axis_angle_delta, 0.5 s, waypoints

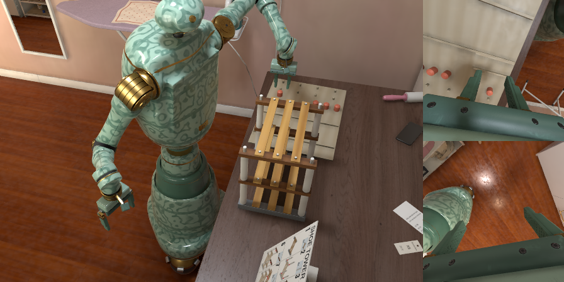R 139 -479 120, 0 0 -100, 0 -100 0, 110. L 267 432 188, 0 0 -100, -93 -36 0, 44. Base. Camera 942 -946 1305, -45 56 -70, 80 60 -3

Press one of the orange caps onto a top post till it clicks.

right position: 0.0 0.0 0.0
left position: -7.7 13.5 -10.0; rotation: 0.41 -0.91 -0.01 0.2
base: 0.0 0.0 0.0
